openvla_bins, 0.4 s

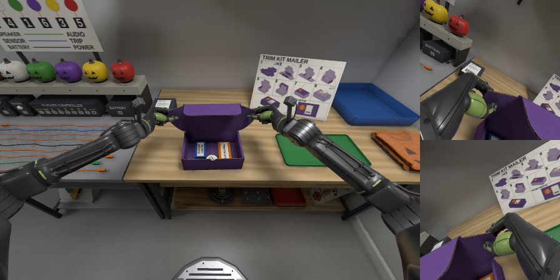R 166 -103 650, -79 -3 61, 49 -63 60, 2, tips 15 36 125, 24 52 126, 6 55 127, -10 40 66, -22 39 59. L -145 -97 650, 77 -5 63, 53 61 -59, 6, tips 15 -35 124, 23 -56 125, 7 -56 125, -10 -40 66, -21 -39 59. Base. Head 0 46. Camera 573, 0 -69 -72

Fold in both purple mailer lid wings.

116 144 113 138 152 172 0 131 143 122 126 121 126 127 125 125 128 128 126 128 128 126 141 145 114 140 103 85 0 128 123 127 127 130 127 127 130 126 128 127 127 128 128 127 128 128 128 128 128
